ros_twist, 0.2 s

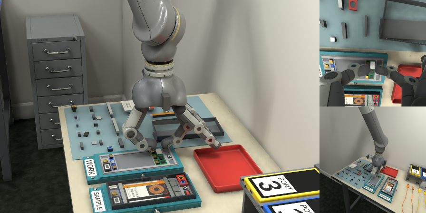R 536 -321 30, 2 0 -100, 98 -18 2, 9, tips 0 -17 158, 30 118 162, 0 15 160, -30 120 162. Base. Camera 130 -1182 590, 38 81 -44, 91 -42 1

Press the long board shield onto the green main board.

twist: {linear: {x: 0.000, y: 0.000, z: 0.000}, angular: {x: 0.00, y: 0.00, z: 0.00}}
gripper: {position: 0.009}
thumb: {thumb_x: 0.000, thumb_y: 0.000, thumb_z: 0.000}
index: {index_x: 0.000, index_y: 0.007, index_z: -0.002}
middle: {middle_x: 0.000, middle_y: 0.000, middle_z: 0.000}
ring: {ring_x: 0.000, ring_y: 0.006, ring_z: -0.009}
cmd_vel: {linear: {x: 0.000, y: 0.000}, angular: {z: 0.00}}
